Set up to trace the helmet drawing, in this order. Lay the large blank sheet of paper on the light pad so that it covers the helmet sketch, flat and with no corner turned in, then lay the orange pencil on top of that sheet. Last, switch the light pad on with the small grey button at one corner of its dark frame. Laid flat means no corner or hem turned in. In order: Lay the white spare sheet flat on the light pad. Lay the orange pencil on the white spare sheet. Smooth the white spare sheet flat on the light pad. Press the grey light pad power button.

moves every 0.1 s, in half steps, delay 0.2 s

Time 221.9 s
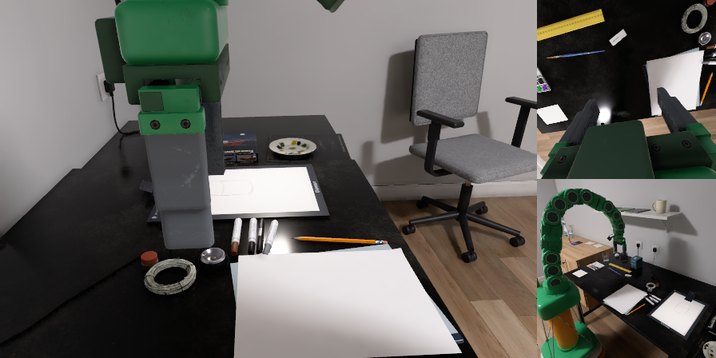C526 R489534311501600500496500600094e541427298

hold
R503506509500508500500
R505516521500518502495
R509524534497528504500
R510530542497534504497
R509532546497536504500
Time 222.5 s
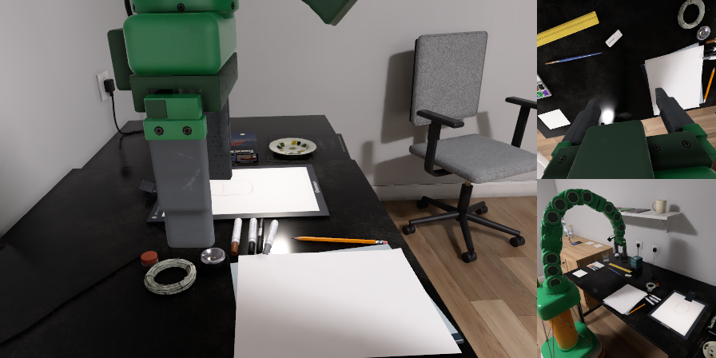C526 R489537314500600500505500600089e541428300

R509532546499538504497
R509532546499538504500
R509532548499536506500
R511532546497536504500
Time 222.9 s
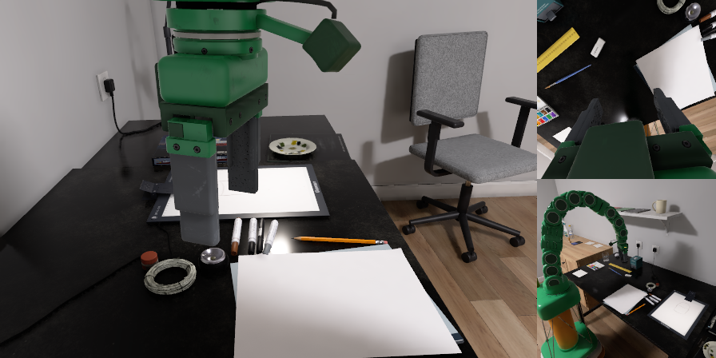C526 R491544324497600499533502594083e540431306

R512534544497538504495
R509534546499538504500
R511534546499538504497
R511534546499536504500
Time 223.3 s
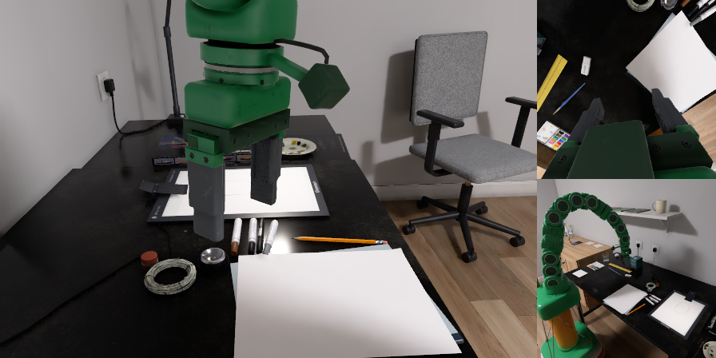C526 R493550333494600498554505584078e540435313

R509532546499536504497
R509530546497536504500
R509530546497538506497
R509532548499538506500
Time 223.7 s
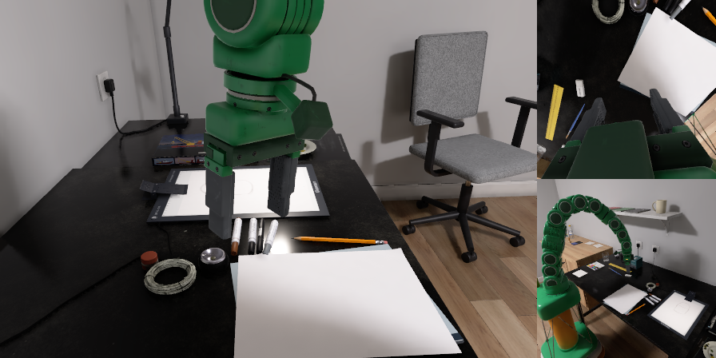C526 R496559344491600499577508563072e539440320

R509532548499538504497
R511532546499536504500
R511534546499536504497
R509534546499536504500
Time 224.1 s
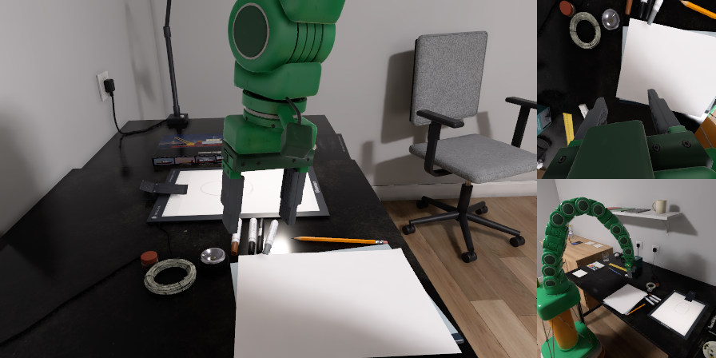C526 R498566354487599500592512538066e538444328

R509532548499538504500
R511530546499538504500
R511532546497536504495
R511534546497536504500
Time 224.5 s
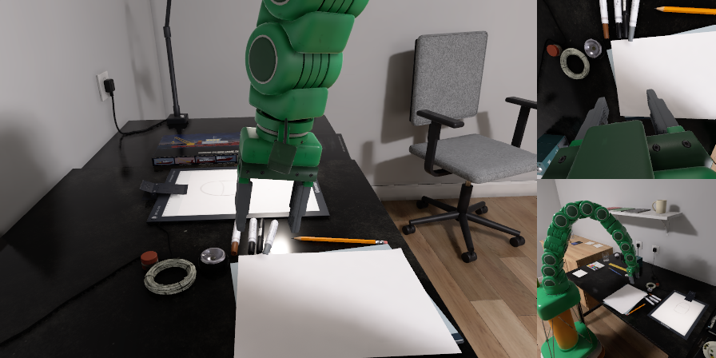C526 R500573364485599503598515511063e537450335

R510534544499538504500
R510536542499538504500
R508538540499536504500
R508540538499536504500
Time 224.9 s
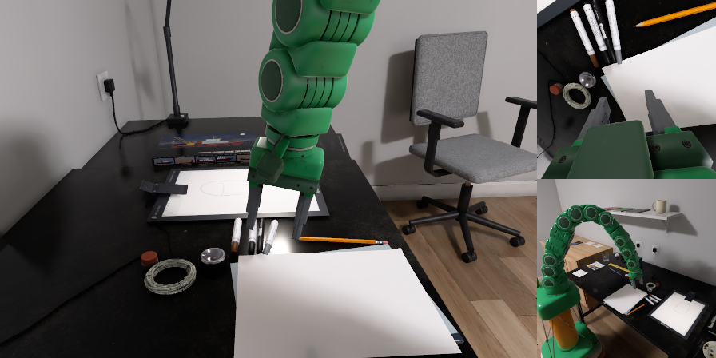C526 R502581374484598506597517483058e537456343

R509544536499538504497
R508542529499534504500
R507538523499530504500
R504524515499520504500
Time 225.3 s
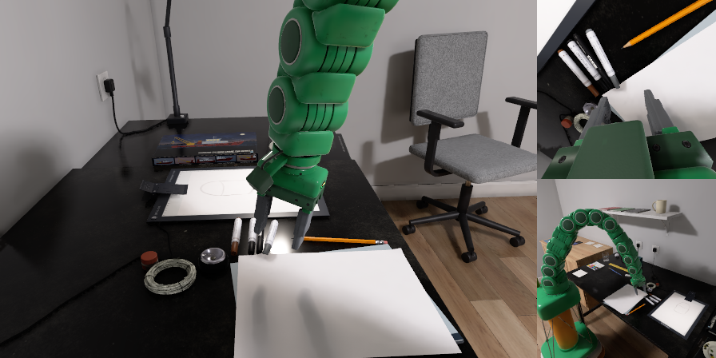C526 R504590382483598509588519457055e535464349

R501510506
hold
hold
hold
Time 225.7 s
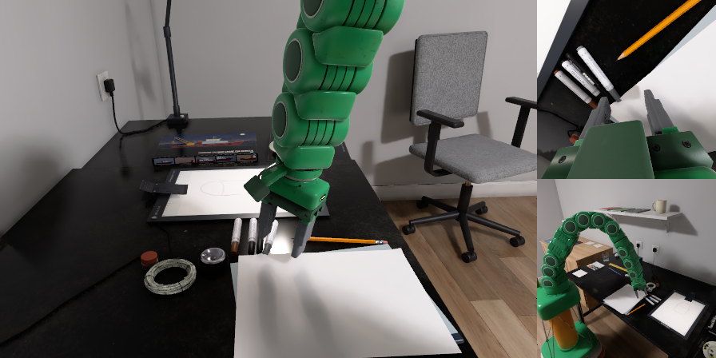C526 R504595385482598511582521447055e534469353

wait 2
R502502498500502498500
R505506495
R507508493502500500500
R505506493
R505506493500500500500
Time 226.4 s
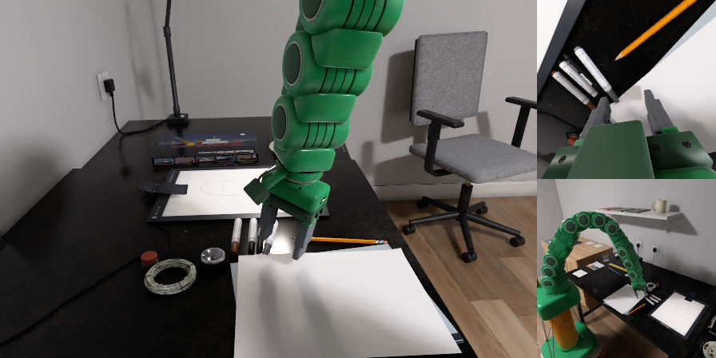C526 R505595384483598511582520447055e533469352

R507508493
R505510497
R502510498
R502512498
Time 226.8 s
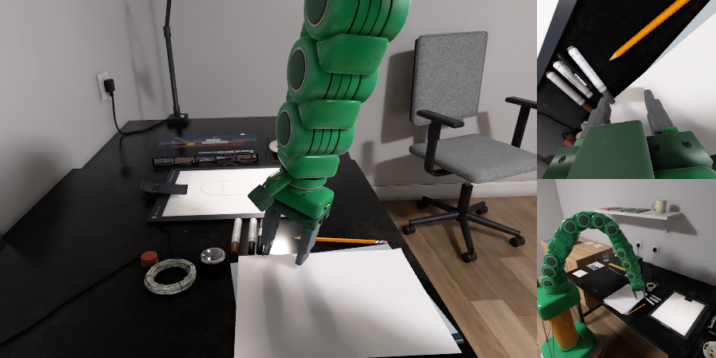C526 R506597383483598512582521447055e534470352

R500512498
R500512500
R500500500
hold
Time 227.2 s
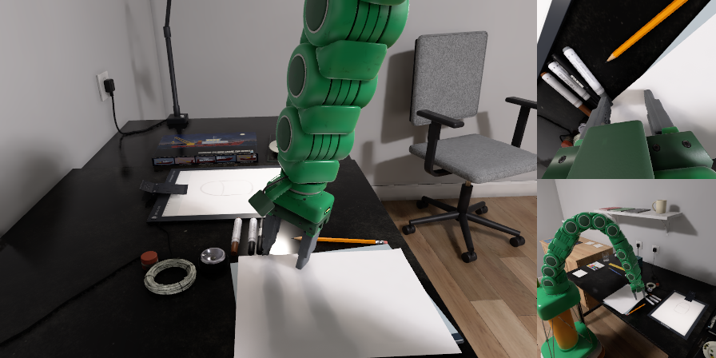C526 R506599383483598512582520447055e534471353

hold
hold
hold
hold
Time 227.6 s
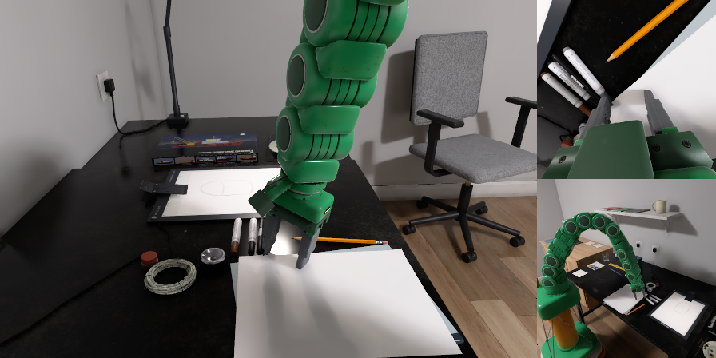C526 R506599383483598512582521447055e534471353

hold
R500502500498500498500
R500506502495500491500
R498510502492500487500
R498510502492500489500
R500508502493500491500
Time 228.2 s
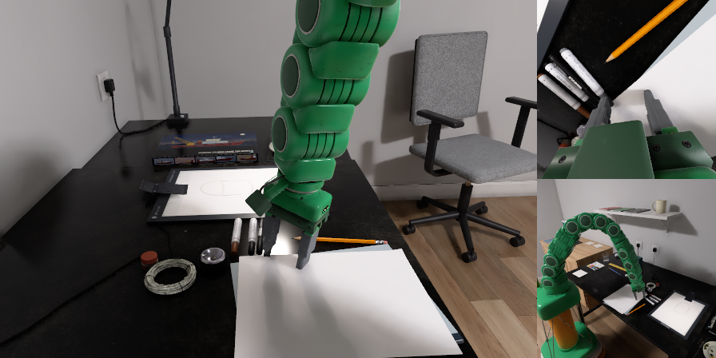C526 R506599383487599509583516446055e532472352

hold
R498506502498500498500
R498504502
hold
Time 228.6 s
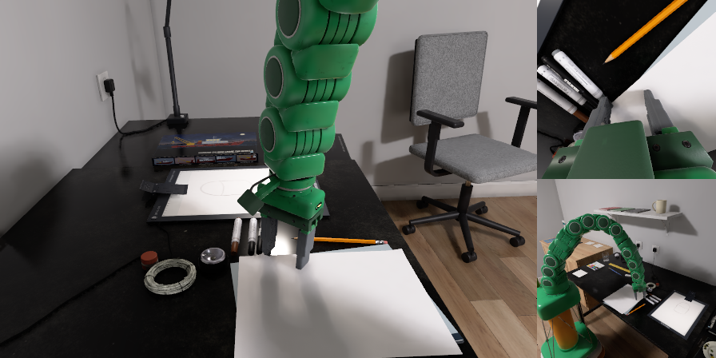C526 R506600383494600504584508446055e527474351

hold
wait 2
R498504502502500500500
R500506502502500500505
R500506500
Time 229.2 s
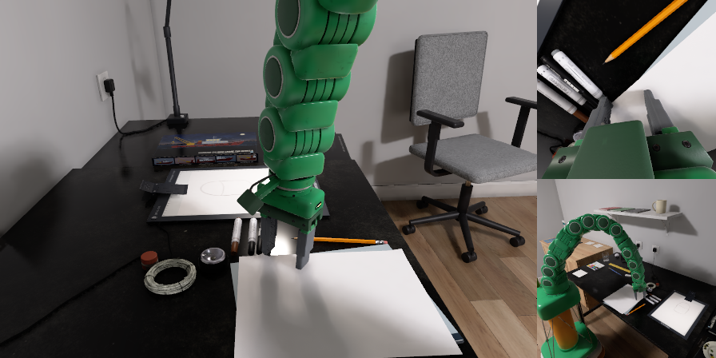C526 R506600383494600504584507446055e527474351

R502506498500500500506
R502506498
R502506498500500500505
R502506498
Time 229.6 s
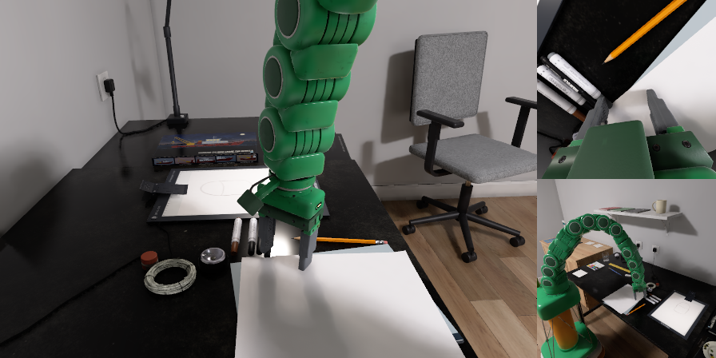C526 R506600382494600504584507446063e527474351

R504508499500500500504
R505508497
R504506499500500500505
R503506496
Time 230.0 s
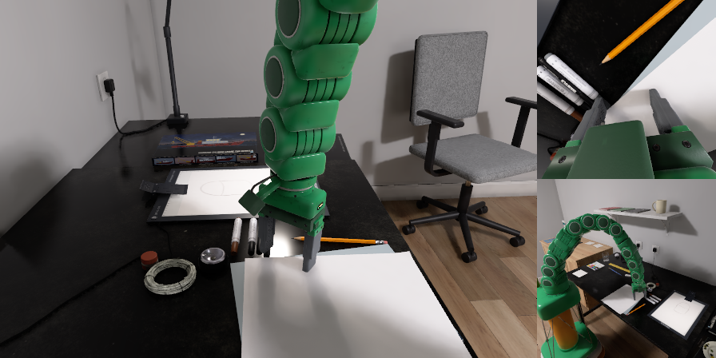C526 R507600382495600504584506446072e527474351

R502508498
hold
hold
hold
